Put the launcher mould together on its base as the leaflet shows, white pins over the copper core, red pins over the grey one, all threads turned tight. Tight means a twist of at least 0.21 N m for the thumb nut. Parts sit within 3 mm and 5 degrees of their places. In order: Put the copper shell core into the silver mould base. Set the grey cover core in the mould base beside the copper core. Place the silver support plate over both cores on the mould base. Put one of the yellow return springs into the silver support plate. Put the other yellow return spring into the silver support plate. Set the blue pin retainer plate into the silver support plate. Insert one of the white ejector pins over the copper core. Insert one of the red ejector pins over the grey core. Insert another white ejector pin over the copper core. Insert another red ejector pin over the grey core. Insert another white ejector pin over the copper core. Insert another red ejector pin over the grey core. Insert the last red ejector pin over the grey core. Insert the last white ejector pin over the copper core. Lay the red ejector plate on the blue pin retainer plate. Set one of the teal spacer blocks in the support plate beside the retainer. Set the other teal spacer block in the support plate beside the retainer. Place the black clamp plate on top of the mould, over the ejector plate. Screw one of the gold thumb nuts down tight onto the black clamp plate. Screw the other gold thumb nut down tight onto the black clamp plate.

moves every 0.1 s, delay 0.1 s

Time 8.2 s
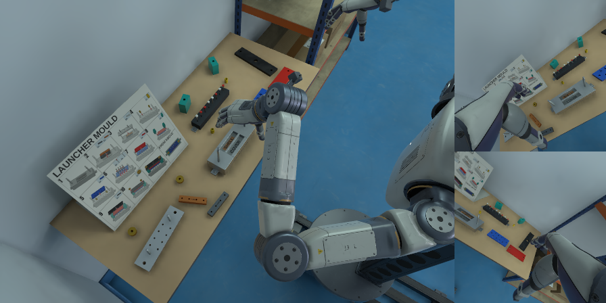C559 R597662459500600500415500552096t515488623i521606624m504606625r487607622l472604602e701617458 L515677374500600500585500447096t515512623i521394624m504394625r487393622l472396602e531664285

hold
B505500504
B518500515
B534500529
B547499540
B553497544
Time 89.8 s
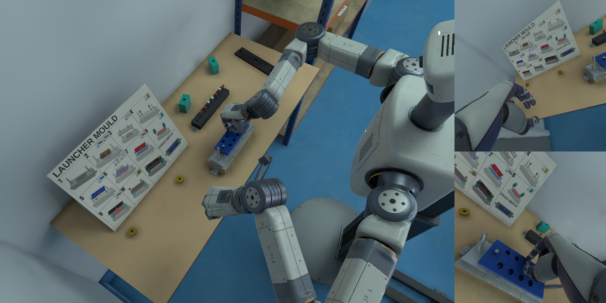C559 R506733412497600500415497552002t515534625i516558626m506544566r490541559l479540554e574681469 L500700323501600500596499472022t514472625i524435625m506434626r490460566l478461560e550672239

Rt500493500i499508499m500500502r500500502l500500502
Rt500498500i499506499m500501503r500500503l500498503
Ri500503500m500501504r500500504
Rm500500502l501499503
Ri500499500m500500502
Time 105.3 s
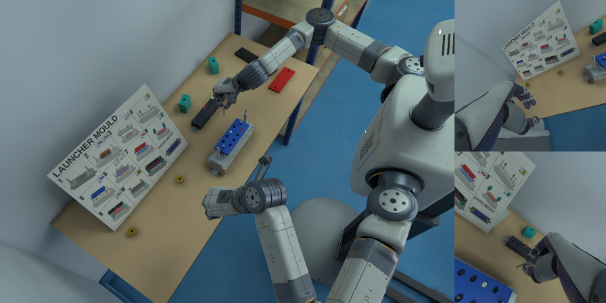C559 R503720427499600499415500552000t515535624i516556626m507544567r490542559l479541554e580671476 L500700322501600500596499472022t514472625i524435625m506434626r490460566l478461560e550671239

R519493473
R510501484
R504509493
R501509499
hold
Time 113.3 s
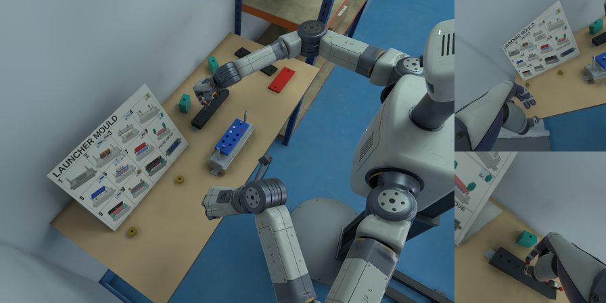C559 R480737447499600500415500552000t515535625i516556626m506544566r490541559l478540553e576680471 L500700323501600500596499472022t514472625i524435625m506434626r490460566l478461560e550672239

R519484477
R526482468
R530479462
R533478460e500488501
R533478460e498488499
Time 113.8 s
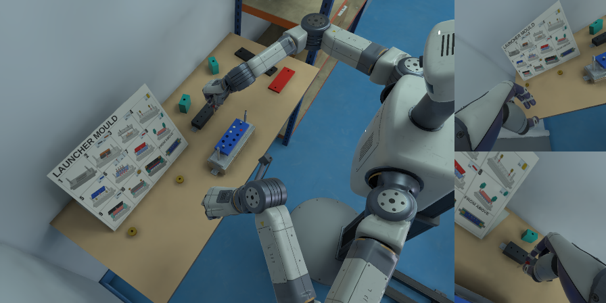C559 R491727434499600500415499552000t515535625i516556626m506544566r490541559l478540553e578675474 L500700323501600500596499472022t514472625i524435625m506434626r490460566l478461560e550672239

R533478459e496487497
R532479460e493489493
R531479461e490490490
R527486466e491492490
R521499473
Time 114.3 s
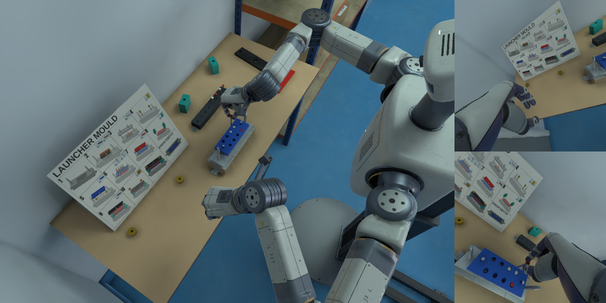C559 R509716413499600500415499552000t515535625i516556626m506544566r490541559l478540553e575669471 L500700322501600500596499472022t514472625i524435625m506434626r490460566l478461560e550672239

R513510484
R506515492
R501512498
hold
hold
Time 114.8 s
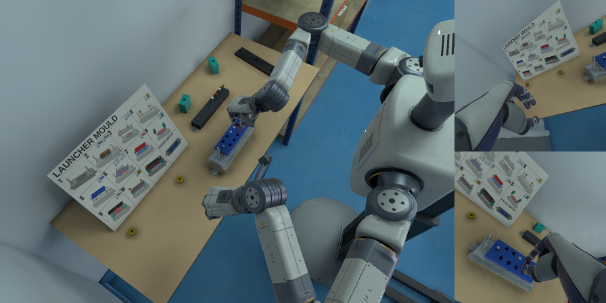C559 R512720408500600500415500552000t515535625i516556626m506544566r490541559l478540553e573671469 L500700323501600500596499472022t514472625i524435625m506434626r490460566l478461560e550672239

hold
R500504500
R500509501499500501500t501508498
R500512501
R500510501
R500506500
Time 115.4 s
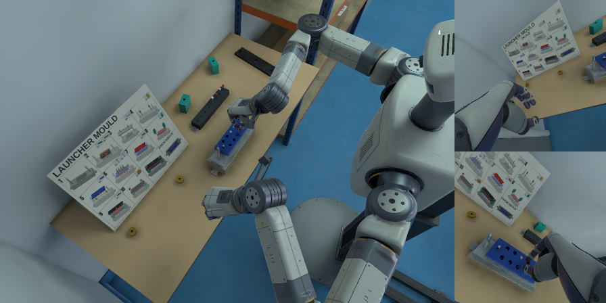C559 R512723408499600499415500552000t515535625i516555626m506544566r490541559l478540553e574673470 L500700323501600500596499472022t514472625i524435625m506434626r490460566l478461560e550672239

hold
hold
hold
R500505500
R500510500
R500517500
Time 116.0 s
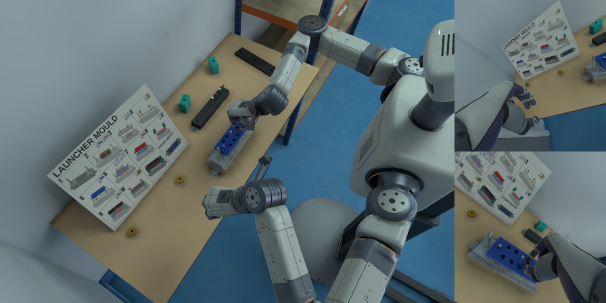C559 R512726408499600499415500552000t515535625i516555626m506544566r490541559l478540553e574675469 L500700323501600500596499472022t514472625i524435625m506434626r490460566l478461560e550672239

R500519500
R500517500e500506499
R500511500t501507498i501494498
Rt500502499i500498499
R500502500t500499500i500501500
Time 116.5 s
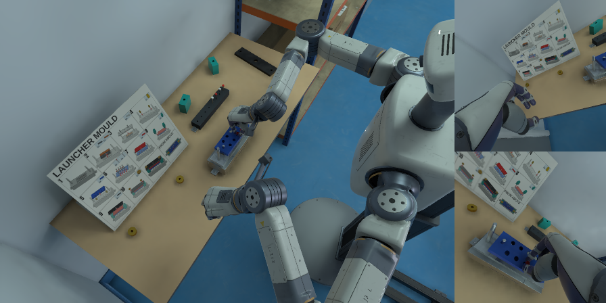C559 R512733408499600499415500552000t515535625i516556626m506544566r490541559l478540553e574678469 L500700323501600500596499472022t514472625i524435625m506434626r490460566l478461560e550672239

Rt500497500i500503500
Rt500495500i500505500
Rt500493499i499509499m500499503r500500502l500500502
Rt500497500i499509499m500500505r500499505
Rt500501500i499508499m500500505
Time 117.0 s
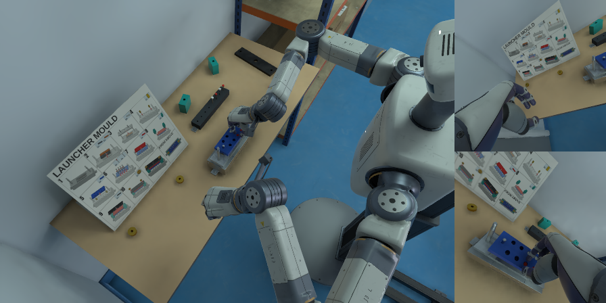C559 R512733408499600499415500552007t515530625i516559626m506544567r490541560l478540554e574678469 L500700323501600500596499472022t514472625i524435625m506434626r490460566l478461560e550672239

Ri499503500m500500505r500499504l500500502
Ri500499501m500500502r500500502
Ri500497501m500500502r500500502l500500502
Ri500496500l500500502
hold
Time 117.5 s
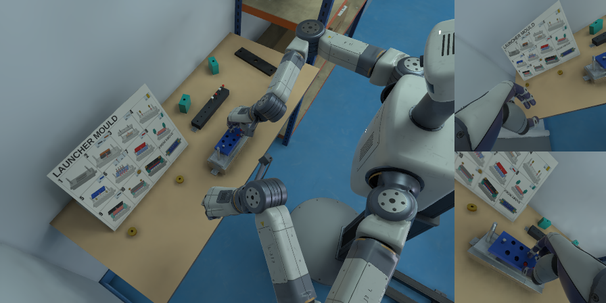C559 R512733408499600499415499552008t515531625i515565626m506543573r490540566l478540557e574678469 L500700322501600500596499472022t514472625i524435625m506434626r490460566l478461560e550672239

Ri500497500l501499502
R500497500i500498500
R499490502
R495487510t500499500i500501500
R489488522
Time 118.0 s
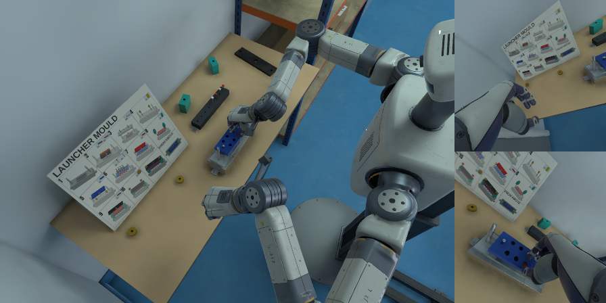C559 R512731409499600499415499552007t515531625i515562626m506543574r490540566l479539560e575677470 L500700322501600500596499472022t514472625i524435625m506434626r490460566l478461560e550672239

R483495535i500502500
R478502545e517496518
R476508551
R475509552501500500500
R475509552
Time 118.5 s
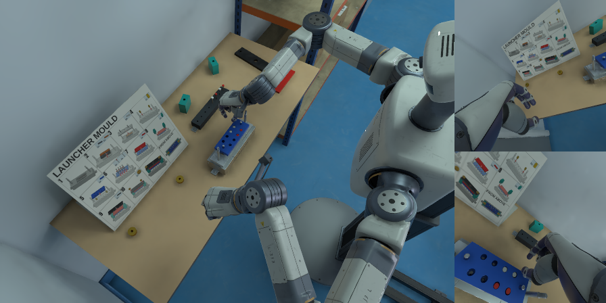C559 R502731429499600499415500552009t515530625i516563626m506544574r490540566l479539560e582676478 L500700323501600500596499472022t514472625i524435625m506434626r490460566l478461560e550673239

R475509552500500499500
R476509551e508501506
R477509549e504500503
R481508540
R487506527
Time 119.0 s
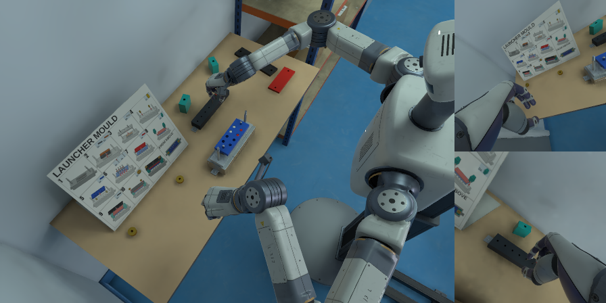C559 R490735454501600499415501552009t515530625i516563626m506544574r490540566l479539560e585677480 L500700323501600500596499472022t514472625i524435625m506434626r490460566l478461560e550672239

R493503514
R497500505
hold
hold
hold
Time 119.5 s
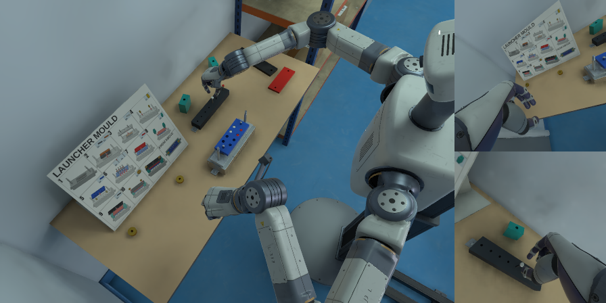C559 R487736460500600499415501552009t515530625i516563626m506544574r490540566l479539560e585677480 L500700322501600500596499472022t514472625i524435625m506434626r490460566l478461560e550672239

R500504500
R500508500
R500513499
R500514499
R500513500
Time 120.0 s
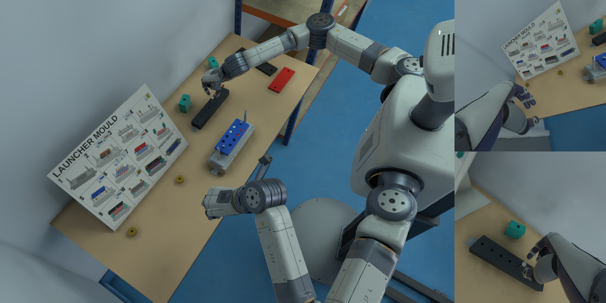C559 R487740459500600499415501552009t515530625i516563626m506544574r490540566l479539560e585679480 L500700323501600500596499472022t514472625i524435625m506434626r490460566l478461560e550672239

R500509501
hold
hold
hold
Rt500506500i500495500
hold
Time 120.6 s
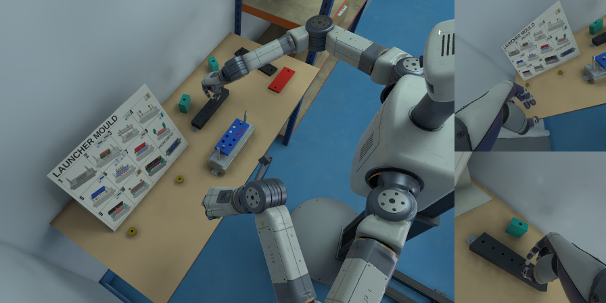C559 R487743460500600499415500552008t515530625i516563626m506544574r490540566l479539560e584681479 L500700323501600500596499472022t514472625i524435625m506434626r490460566l478461560e550672239

Rt500506500i500494500
Rt500506500i501494500
Rt500504500
Rt500505498i501495498r500500499l500500499
Rt501506497i501494497m500500497r500500497l500500497
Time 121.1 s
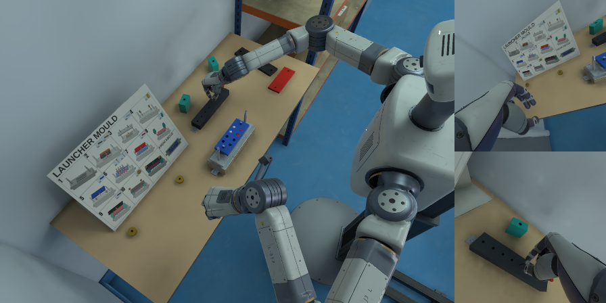C559 R487743460500600499415500552000t515536625i516557626m506544574r490540566l479539559e584681479 L500700322501600500596499472022t514472625i524435625m506434626r490460566l478461560e550672239

R500501500t501508497i501493497
Rt501509498i501491498m500500497r500500497l501500497
Rm500500497r500500497l501501498
hold
Rm500500497r500501498l500501498
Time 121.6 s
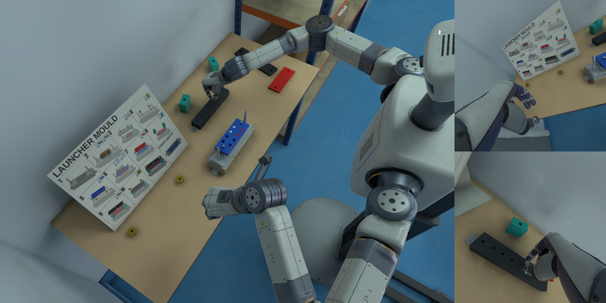C559 R487743460500600499415500552000t515537625i516557626m506544569r490540561l479540555e584681479 L500700322501600500596499472022t514472625i524435625m506434626r490460566l478461560e550672239

hold
R500499500
R500494500m500500498r499501498
R500487500
R500478500
R500473498e500485502
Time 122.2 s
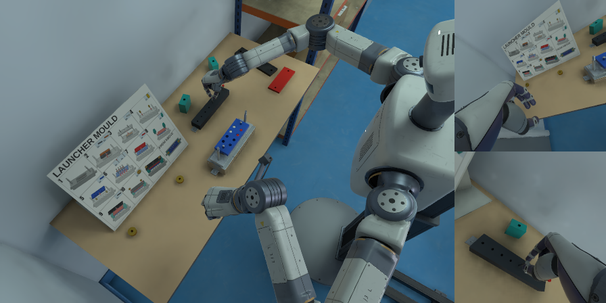C559 R487738460500600499415501552000t515536625i516557626m506544566r490541559l479541554e585679480 L500700323501600500596499472022t514472625i524435625m506434626r490460566l478461560e550672239

R503477488
R507485476
R510487463
R512483454
R514481448e489490491
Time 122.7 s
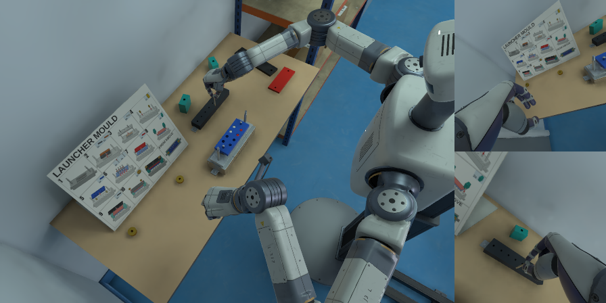C559 R491729446500600499415500552000t515536625i516557626m506544566r490541559l479541554e583674479 L500700323501600500596499472022t514472625i524435625m506434626r490460566l478461560e550672239

R515481448e487489489
R515482448e483488485
R515483448
R514483449
R514483451
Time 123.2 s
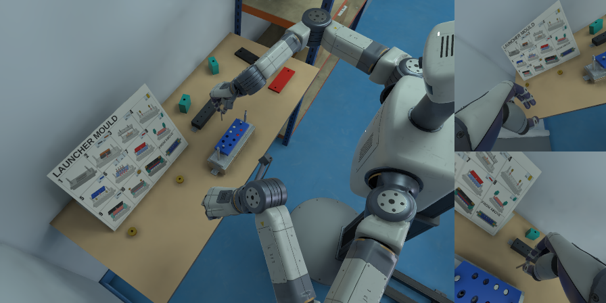C559 R498720423500600499415500552000t515537625i516557626m506544566r490541559l479541554e577670473 L500700323501600500596499472022t514472625i524435625m506434626r490460566l478461560e550673239

R512488459
R509494469
R505504483
R502509493500500500500
R500509499
